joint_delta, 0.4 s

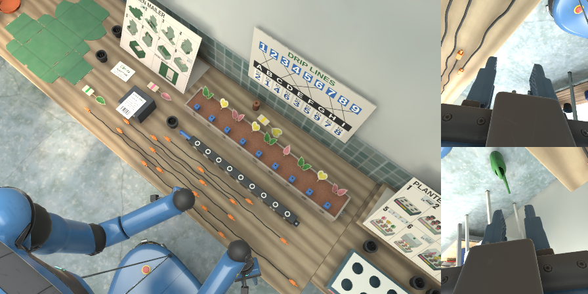R joints -9 -1 99 -24 -108 -53, 394 -253 106, -13 -42 -90, 85 -52 12, 28. L joints -21 0 99 -17 -110 -41, 392 162 103, -9 33 -94, -85 -51 -11, 46. Torso joints 802. Base. Camera 311 -188 1510, 25 25 -94, 71 -70 0

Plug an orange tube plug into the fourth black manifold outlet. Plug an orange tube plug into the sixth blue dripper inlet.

R501500500500500500500 L500500500500500500500 B566482524
